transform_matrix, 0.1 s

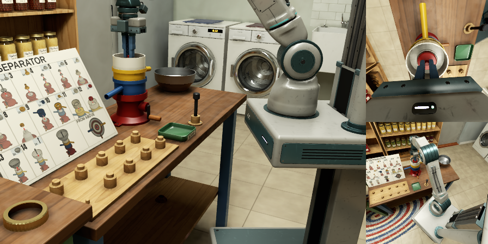R 555 -215 234, -1 0 -100, -89 46 1, 11. Base. Camera 452 1053 451, -7 -94 -34, -100 6 3
matrix: -0.460 -0.888 -0.007 0.555 -0.888 0.460 -0.001 -0.215 0.004 0.005 -1.000 0.234; gripper: 0.011
base: 0.000 0.000 0.000

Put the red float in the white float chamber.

matrix: -0.460 -0.888 -0.012 0.555 -0.888 0.460 -0.006 -0.215 0.011 0.008 -1.000 0.234; gripper: 0.036
